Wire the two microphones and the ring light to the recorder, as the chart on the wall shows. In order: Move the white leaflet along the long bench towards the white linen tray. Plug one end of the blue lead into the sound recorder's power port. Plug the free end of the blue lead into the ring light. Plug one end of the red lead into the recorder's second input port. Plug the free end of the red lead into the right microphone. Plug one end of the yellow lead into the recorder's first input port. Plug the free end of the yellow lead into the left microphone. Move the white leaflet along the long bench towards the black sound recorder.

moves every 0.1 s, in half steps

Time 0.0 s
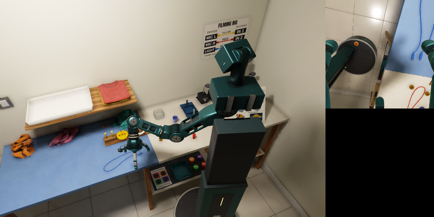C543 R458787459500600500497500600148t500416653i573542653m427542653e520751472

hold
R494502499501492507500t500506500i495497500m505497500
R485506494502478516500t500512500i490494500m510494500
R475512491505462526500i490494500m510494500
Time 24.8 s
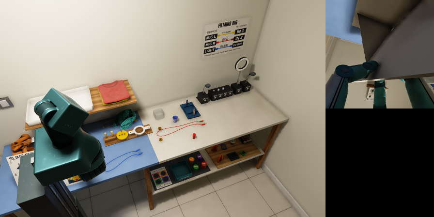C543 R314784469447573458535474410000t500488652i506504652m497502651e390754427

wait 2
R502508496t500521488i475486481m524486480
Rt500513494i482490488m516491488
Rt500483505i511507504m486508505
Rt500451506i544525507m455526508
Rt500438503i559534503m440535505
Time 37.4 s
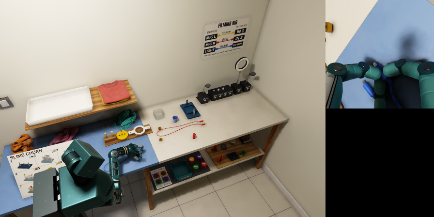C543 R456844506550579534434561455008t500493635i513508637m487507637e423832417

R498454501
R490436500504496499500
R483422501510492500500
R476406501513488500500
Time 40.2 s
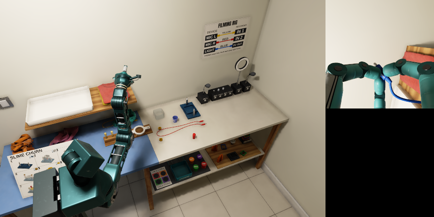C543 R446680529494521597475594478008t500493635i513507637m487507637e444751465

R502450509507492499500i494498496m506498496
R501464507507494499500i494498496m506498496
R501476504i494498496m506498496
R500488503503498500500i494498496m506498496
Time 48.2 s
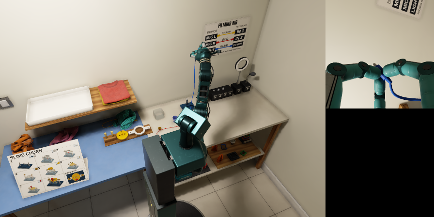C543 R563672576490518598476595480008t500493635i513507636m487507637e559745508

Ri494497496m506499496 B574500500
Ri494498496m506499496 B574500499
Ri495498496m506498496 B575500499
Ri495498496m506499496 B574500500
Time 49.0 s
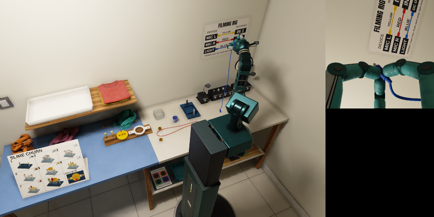C543 R624673600490518598475595480008t500493635i513507637m487508637e620745531

Ri494498496m506499496 B570500500
Ri494498496m506498496 B568500500
Ri494498496m506498496 B567500500
Ri495498496m506498496 B565500500
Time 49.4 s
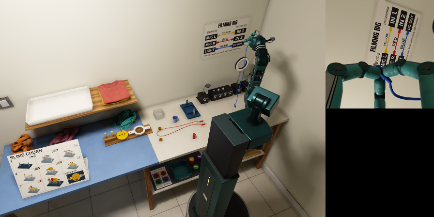C543 R649673609490518598476595480008t500493636i513507637m487508637e649745542

Ri495498496m506499496 B562500500
Ri495498496m506499496 B560500500
Ri495498496m506499496 B557500500
Ri495498497m506499497 B555500500
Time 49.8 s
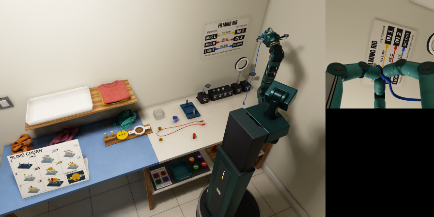C543 R677673620490518598475595480008t500493636i513507636m487508637e674745552

Ri495498497m506499497 B552500500
Ri495498497m506499497 B549500500
Rt500500499i494498496m506499496 B545500500
Ri494498496m506499496 B542500500
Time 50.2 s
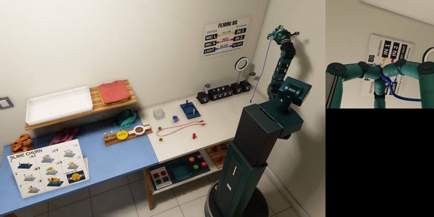C543 R697673628490518598475595480008t500492635i513507636m487508637e694745560

Ri494498496m506499496 B538500500
Ri495498496m506499496 B535500500
Ri495498497m506499497 B531500500
Ri495498497m506499497 B527500500
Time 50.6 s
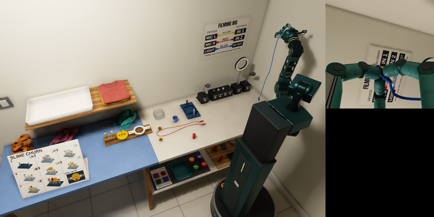C543 R711673633490518598475595480008t500492635i513507636m487508637e709745566

Rt500500501i495498497m506499497 B523500500
Ri494498497m506499497 B519500500
Ri494498497m506498497 B515500500
Ri494498496m506498497 B511500500
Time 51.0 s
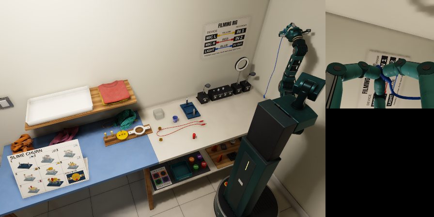C543 R718673636490518598475595480008t500492636i513507637m487508637e717745569

Ri494498496m506498496 B507500500
Ri495498496m506498496
Ri495498496m506498496
Ri495498496m506498496
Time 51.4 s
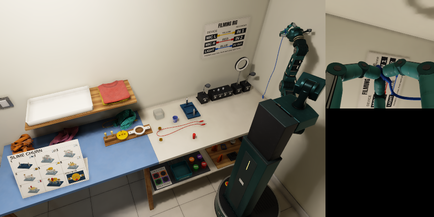C543 R719672636490518598476595480008t500492636i513507636m487508637e719745569

Ri495498496m506498496
Ri495498497m506498497
Ri495498497m506498497
Ri495498497m506498497
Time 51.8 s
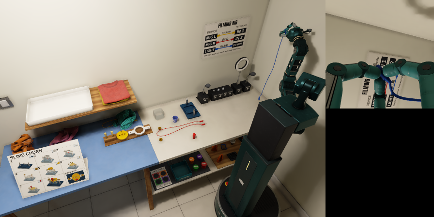C543 R719673636490518598476595480008t500492636i513507636m487508637e719745569

Rt500501499i494498496m506498496
Ri494498496m506498496
Ri494498497m506498496
Ri495498497m506498496
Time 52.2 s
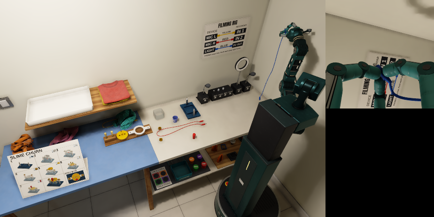C543 R719672636490518598476595480008t500493635i513507636m487507637e719745569

Ri495498497m506498496
Ri495498496m506498496
Ri494498496m506498496
Ri494498496m506498496
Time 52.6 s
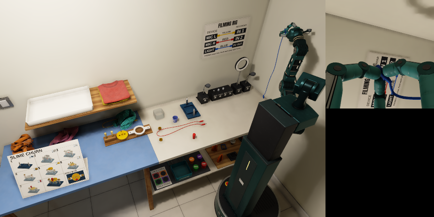C543 R719672636490518598476595480008t500493635i513507636m487507637e719745569

Rt500500501i495498497m506498496
Ri495498497m506498496
Ri495498497m506498496
Ri494498496m506498496
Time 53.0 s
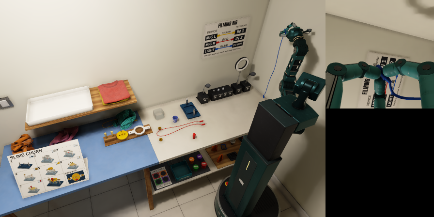C543 R719672636490518598476595480008t500493636i513507637m487507637e719745569

Ri494498496m506498496
Ri495498497m506498496
Ri495498497m506498496
Ri495498497m506498496
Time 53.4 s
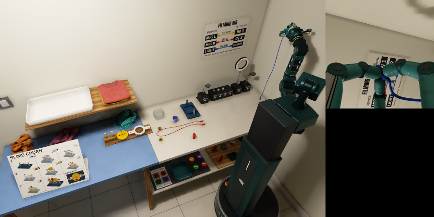C543 R719672636490518598476595480008t500493636i513507637m487507637e719745569

Ri494498496m506498496
Ri494498496m506498496
Ri494498496m506498496
Ri495498497m506498496
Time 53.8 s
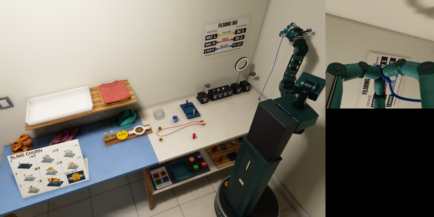C543 R719672636490518598476595480008t500493636i513507636m487507637e719745569

Ri495498497m506499496
Ri495498496m506499496
Ri494498496m506499496
Ri494498496m506499496
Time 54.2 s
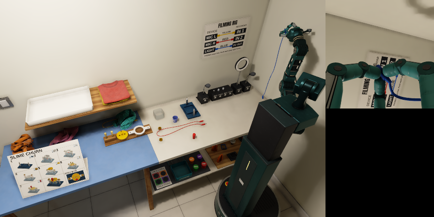C543 R719672636490518598476595480008t500493636i513507636m487507637e719745569

Ri495498496m506499496
Rt500500499i495498496m506499496
Ri495498497m506499497
Ri495498497m506499497
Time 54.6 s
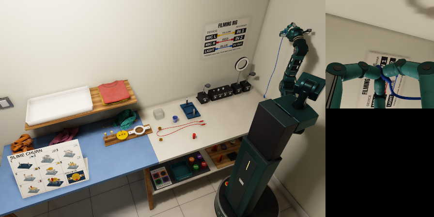C543 R719672636490518598476595480008t500492635i513507636m487507637e719745569

Ri495498497m506499496
Ri494498496m506498496
Ri494498496m506498496
Ri495498497m506499497
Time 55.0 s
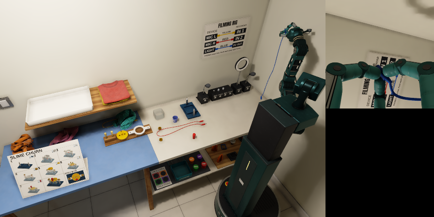C543 R719672636490518598476595480008t500492635i513507636m487507637e719745569

Ri495498497m506499497
Rt500500501i495498497m506499497
R498504497501500502500i494498496m506498496
R490526490503502508500i494498496m506498496
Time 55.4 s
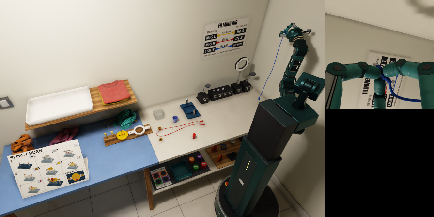C543 R719673636490517598475595481008t500492635i513507636m487507637e719745570

R481552482510502515500i495498497m506498496
R467582475516502523500i495498497m506498496
R458602469519504528500i495498497m506498496
R453610466522504531500i495498497m506498497
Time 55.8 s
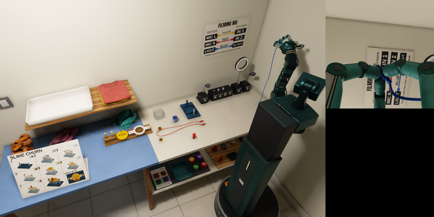C543 R711692630490502600457590494008t500492636i513507636m487507637e711768570

R450610463522502531500i495498497m506499497
R452610464519500528500i494498497m506498497
R456610463517500528500t500501499i494498497m506499496
R460612465514498525500i494498496m506499496
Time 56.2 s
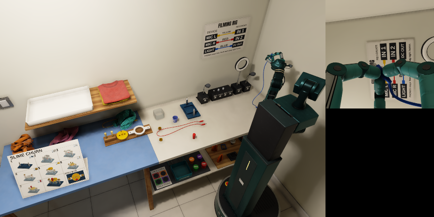C543 R701716621492486599438578506008t500492635i513507637m487507637e697800559

R460612465513496523500i495498496m506499496
R462612464510494520500i495498497m506499497
R460612462510490515500i495498497m506499496
R457610465508486507500i495498497m506499496
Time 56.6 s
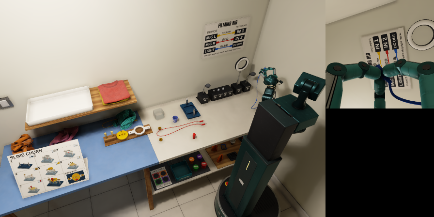C543 R693737614489477597429569508008t500493635i513507636m487507637e691824536

R454610470506482501500i495498497m506499496
R451610480502476493500i495498497m506499497
R451608493499472486500i495498497m506499497
R453610509497470480500i495498497m506499497
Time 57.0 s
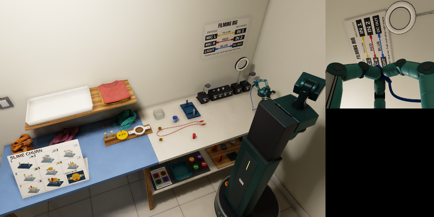C543 R681764610469477592433574496008t500493635i513507636m487507637e694836512

R460608521493468478500i495498496m506499496
R471594525491472479500i495498496m506499496
R483580526492476481500i495498496m506499496
R488572530492478481500i495498497m506499497
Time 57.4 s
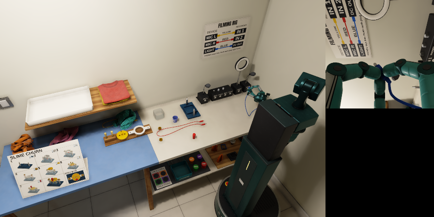C543 R675784615449489585448583480008t500493635i513507636m487507637e698838505

R490570536492480481500i495498497m506499497
R490578549489480473500i495498497m506499497
R487584558485480468500i494498496m506499496
R483586566479484466500i494498496m506499496
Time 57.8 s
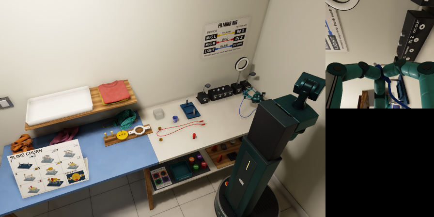C543 R672799624437505578467589468008t500493635i513507636m487507637e700836512

R479580570476488466500i494498497m506499496
R478576573472492464500i495498497m506499496
R477572574469496461500t500500501i495498497m506499497
R478568576467502457500i495498497m506499497
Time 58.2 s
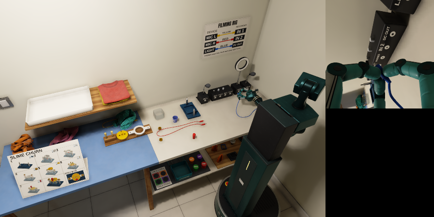C543 R667820642439542567497584445008t500493635i513507636m487507637e700830528

R478564573466504460500i494498497m506499497
R482552562470506465500i494498497m506499496
R487538548475508468500i494498496m506499496
R489526534479508473500t500500499i495498496m506499496
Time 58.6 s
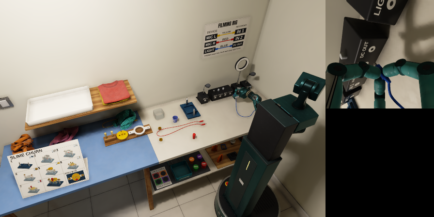C543 R664832654456569557514568428008t500493636i513507636m487507637e696819543

R491518525484506480500i495498496m506499496
R494514518489504486500i495498497m506499497
R495508509493502491500i495498497m506499497
R498504504t500501499
